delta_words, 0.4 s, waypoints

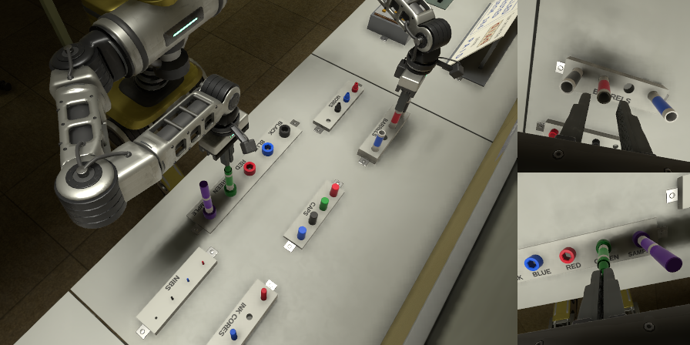R -73 749 523, 0 100 0, -60 0 -80, 3. L 381 777 727, 0 100 0, -54 0 -84, 34. Base. Camera 906, 0 84 54, 100 0 0

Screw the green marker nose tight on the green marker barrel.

R down 4 cw 1 close 3 L down 1 B499500500
